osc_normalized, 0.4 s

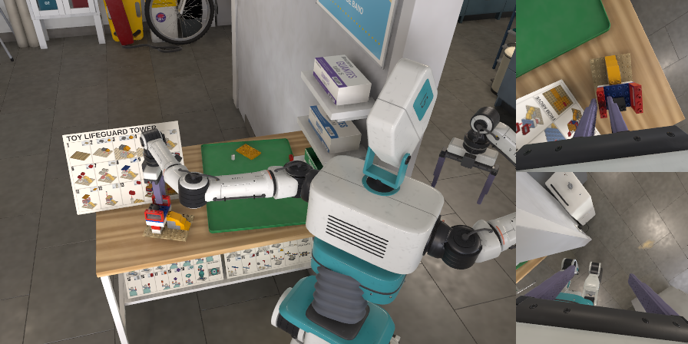R 330 -174 303, 0 0 -100, 0 -100 0, 128. L -55 728 104, 0 0 -100, -91 -42 0, 24. Base. Camera -912 -221 1246, 65 41 -64, 54 -84 2

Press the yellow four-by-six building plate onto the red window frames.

[0.000, 0.000, 0.000, 0.000, 0.000, 0.000, -1.00, 0.004, -0.001, 0.107, 0.000, 0.000, 0.000, 0.62, 0.000, 0.000, 0.000]
